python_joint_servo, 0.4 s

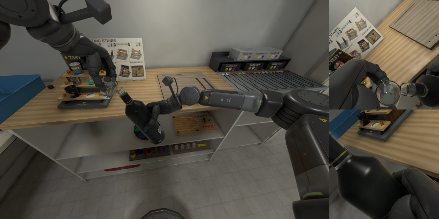R joints 102 41 -98 105 -61 35 -130, 451 27 75, -51 68 -53, 86 44 -27, 58, tips 13 11 124, 20 84 125, 4 85 126, -13 89 122, -28 99 105. L joints 113 36 -62 106 80 -102 57, 478 114 250, 1 -2 -100, -98 17 -1, 39, tips 16 -19 124, 24 -74 125, 7 -72 125, -11 -43 56, -22 -42 51. Torso joints 208. Base. Head -9 34. Camera 147 -13 420, 73 -12 -67, -15 -99 2
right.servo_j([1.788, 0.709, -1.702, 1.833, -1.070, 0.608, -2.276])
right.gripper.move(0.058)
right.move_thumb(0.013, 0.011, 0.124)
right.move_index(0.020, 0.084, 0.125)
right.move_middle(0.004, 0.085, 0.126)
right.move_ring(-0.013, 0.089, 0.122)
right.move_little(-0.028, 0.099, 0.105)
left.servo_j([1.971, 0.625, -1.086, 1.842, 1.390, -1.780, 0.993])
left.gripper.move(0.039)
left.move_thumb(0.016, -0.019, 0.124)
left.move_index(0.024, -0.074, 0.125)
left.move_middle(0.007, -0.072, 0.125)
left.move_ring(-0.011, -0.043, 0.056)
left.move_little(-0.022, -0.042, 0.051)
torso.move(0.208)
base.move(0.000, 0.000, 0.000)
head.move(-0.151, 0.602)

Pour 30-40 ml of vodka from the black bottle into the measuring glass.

right.servo_j([1.797, 0.708, -1.704, 1.833, -1.073, 0.613, -2.269])
right.gripper.move(0.043)
right.move_thumb(0.020, 0.048, 0.116)
right.move_index(0.020, 0.061, 0.122)
right.move_middle(0.005, 0.071, 0.124)
right.move_ring(-0.013, 0.083, 0.121)
left.servo_j([1.971, 0.625, -1.086, 1.843, 1.391, -1.780, 0.993])
left.gripper.move(0.025)
left.move_thumb(0.018, -0.038, 0.120)
left.move_index(0.023, -0.063, 0.124)
left.move_middle(0.007, -0.065, 0.123)
left.move_ring(-0.010, -0.043, 0.056)
head.move(-0.152, 0.600)
